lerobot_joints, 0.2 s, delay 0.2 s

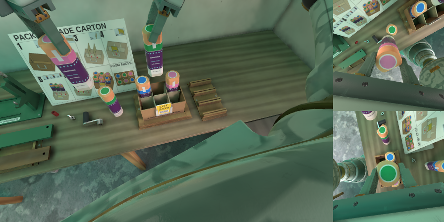R joints 99 54 -79 107 -101 95 -49, 469 -176 345, 9 44 -90, 97 -25 -3, 47. L joints 115 17 -92 82 148 -119 47, 487 55 377, 0 1 -100, -87 -50 0, 53. Torso joints 366. Base. Camera 114 -31 584, 42 -23 -88, -48 -88 0
{"right_j1.pos": 99.1, "right_j2.pos": 53.6, "right_j3.pos": -78.5, "right_j4.pos": 106.9, "right_j5.pos": -101.3, "right_j6.pos": 94.5, "right_j7.pos": -49.2, "right_grip.pos": 43, "left_j1.pos": 114.9, "left_j2.pos": 16.6, "left_j3.pos": -91.8, "left_j4.pos": 82.1, "left_j5.pos": 148.2, "left_j6.pos": -119.4, "left_j7.pos": 46.8, "left_grip.pos": 48, "t1.pos": 365.9, "forward.pos": 0.0, "left.pos": 0.0, "turn_left.pos": 0.0}

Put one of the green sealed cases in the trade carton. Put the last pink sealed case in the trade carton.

{"right_j1.pos": 98.4, "right_j2.pos": 53.4, "right_j3.pos": -78.9, "right_j4.pos": 106.5, "right_j5.pos": -101.7, "right_j6.pos": 94.1, "right_j7.pos": -49.4, "right_grip.pos": 38, "left_j1.pos": 114.9, "left_j2.pos": 16.6, "left_j3.pos": -91.8, "left_j4.pos": 82.1, "left_j5.pos": 148.2, "left_j6.pos": -119.4, "left_j7.pos": 46.8, "left_grip.pos": 45, "t1.pos": 366.0, "forward.pos": -0.1, "left.pos": -0.3, "turn_left.pos": 0.0}
